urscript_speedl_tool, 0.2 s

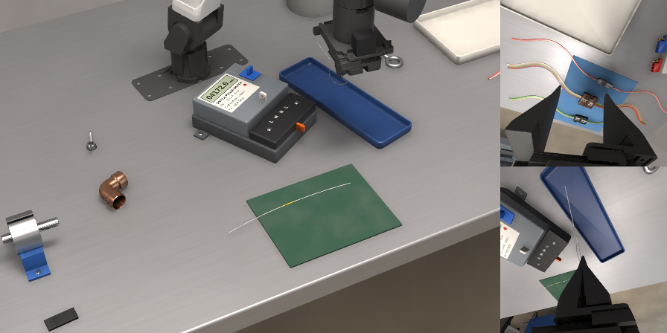R 116 747 1015, 2 100 -2, 96 -1 29, 0. L 559 736 1193, -4 100 0, 81 3 58, 75. Camera 852, -2 68 73, 100 2 0

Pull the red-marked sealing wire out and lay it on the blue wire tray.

speedl(in_tool([0.052, 0.180, 0.127, -0.02, -0.04, -1.06]), a=5) # right
rq_move(255) # right
speedl(in_tool([0.000, 0.000, 0.000, 0.00, 0.00, 0.00]), a=5) # left
rq_move(0) # left
